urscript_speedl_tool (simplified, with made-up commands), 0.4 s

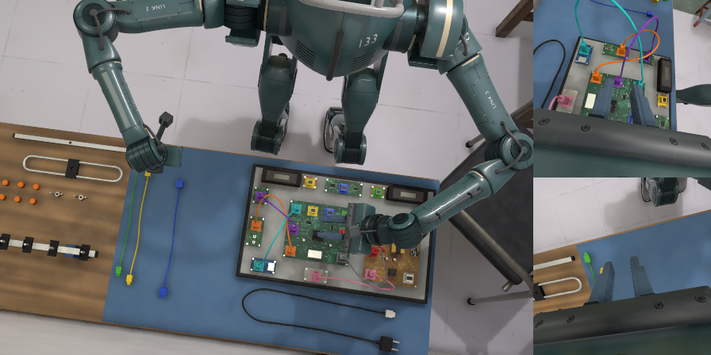R -240 1286 336, 4 96 27, 99 0 -15, 25. L 147 1261 147, -74 66 11, 15 0 99, 26. Base. Camera 1420, 1 98 21, 100 -1 0

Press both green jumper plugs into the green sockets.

right: speedl(in_tool([-0.004, -0.131, 0.044, 0.00, 0.68, 0.01]), a=5)
right: rq_move(198)
left: speedl(in_tool([0.000, 0.000, 0.000, 0.00, 0.00, 0.00]), a=5)
left: rq_move(195)
set_base([0.000, 0.000, 0.000])
